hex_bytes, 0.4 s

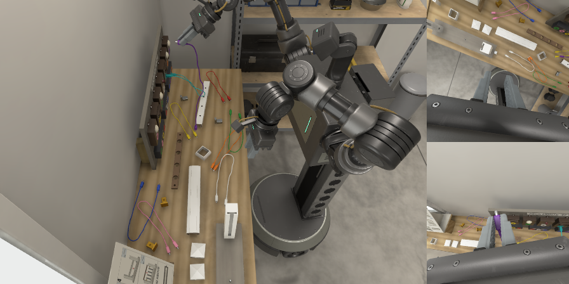R -110 675 930, -74 64 -21, -27 0 96, 12. L 108 767 526, -20 98 -4, -16 0 99, 26. Base. Camera 2101, 0 81 59, 100 0 0

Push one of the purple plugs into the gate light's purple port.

77CC8E8A47287A78B7FFF800800800800800800C27800800800
